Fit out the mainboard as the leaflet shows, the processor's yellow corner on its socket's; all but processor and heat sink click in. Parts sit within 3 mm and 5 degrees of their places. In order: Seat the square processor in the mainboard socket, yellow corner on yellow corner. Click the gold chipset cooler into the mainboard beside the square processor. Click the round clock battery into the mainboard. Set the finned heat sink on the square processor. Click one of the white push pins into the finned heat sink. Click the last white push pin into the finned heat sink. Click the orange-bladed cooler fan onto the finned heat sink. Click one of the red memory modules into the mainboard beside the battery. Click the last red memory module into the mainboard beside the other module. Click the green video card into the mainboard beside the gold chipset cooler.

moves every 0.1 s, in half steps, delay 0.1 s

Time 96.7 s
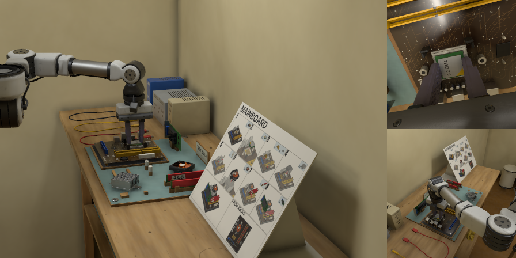C517 R454669753501600500404501471030e364606764

hold
R500506500
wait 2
R499502499
R499498499500502500500
hold
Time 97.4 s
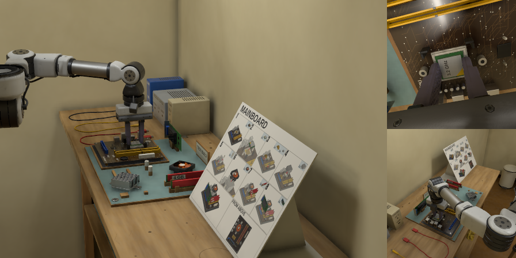C517 R454669753501600500404501471030e364606764

R500498500
R500502500
R500506500
R500506500
hold
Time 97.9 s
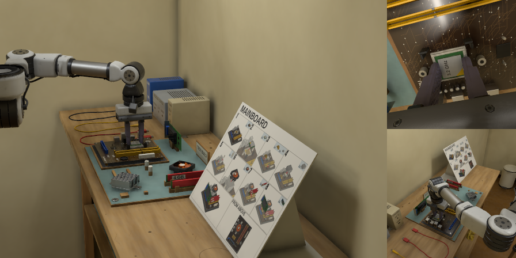C517 R454669753501600500404501471030e364606764

hold
R500504500
R501502499
R501500501
hold
R500500503
hold
R499500501
hold
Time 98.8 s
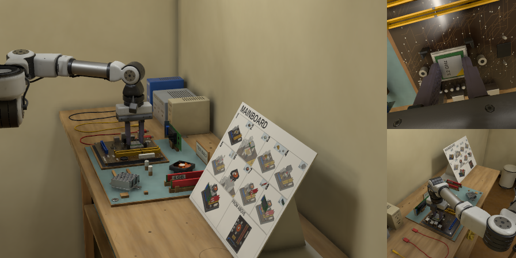C517 R454669753501600500404501471030e364606764

R499500499
R500500497
R501502499
R501504501
hold
